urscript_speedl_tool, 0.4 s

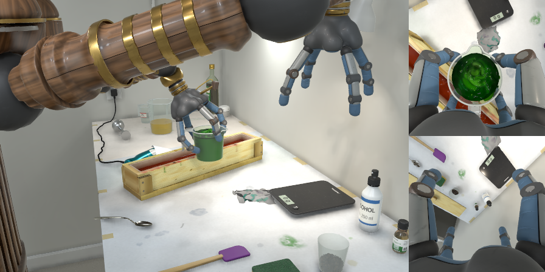R 286 189 870, 2 100 9, 97 -4 23, 195, tips 0 -110 179, 109 0 179, 0 109 179, -109 0 179. L 6 393 1169, 49 87 -9, 49 -36 -80, 99, tips 0 55 178, 59 -1 178, 0 -64 178, -60 0 179. Camera 572, -1 31 95, 100 3 0

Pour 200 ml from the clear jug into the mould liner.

speedl(in_tool([0.000, 0.000, 0.000, 0.00, 0.00, 0.00]), a=5) # right
rq_move(0) # right
set_thumb([0.000, 0.000, 0.000]) # right
set_index([0.000, 0.000, 0.000]) # right
set_middle([0.000, 0.000, 0.000]) # right
set_ring([0.000, 0.000, 0.000]) # right
speedl(in_tool([0.073, -0.115, -0.014, 0.24, 0.25, -0.62]), a=5) # left
rq_move(145) # left
set_thumb([0.000, 0.000, 0.000]) # left
set_index([0.000, 0.000, 0.000]) # left
set_middle([0.000, 0.000, 0.000]) # left
set_ring([0.000, 0.000, 0.000]) # left
